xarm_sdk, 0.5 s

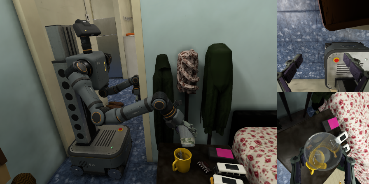R 671 -355 586, 55 11 -83, 74 -53 42, 65. L 322 217 470, 0 0 -100, 0 -100 0, 106. Camera 583 -977 1060, -19 91 -37, 98 17 -10
right.set_servo_cartesian([671.5, -355.2, 585.5, 153.3, -21.7, 64.7])
right.set_gripper_position(524)
left.set_servo_cartesian([321.7, 216.6, 470.0, -179.9, 0.1, 0.0])
left.set_gripper_position(850)

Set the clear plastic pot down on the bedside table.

right.set_servo_cartesian([679.0, -295.4, 526.4, 178.2, -45.3, 46.0])
right.set_gripper_position(386)
left.set_servo_cartesian([321.8, 216.5, 470.0, -179.9, 0.1, 0.0])
